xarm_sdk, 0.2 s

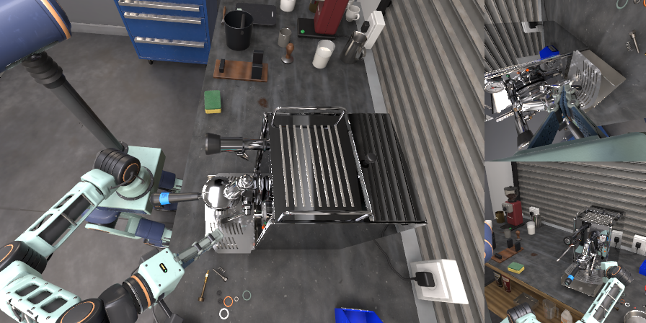R 406 -227 189, 59 63 -50, -34 -37 -86, 0. Camera 462 -313 779, -1 45 -89, 100 8 3
arm.set_servo_cartesian([405.9, -226.6, 189.4, -120.3, -0.3, -43.2])
arm.set_gripper_position(0)

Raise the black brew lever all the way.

arm.set_servo_cartesian([416.0, -218.3, 160.4, -120.3, -0.2, -43.3])
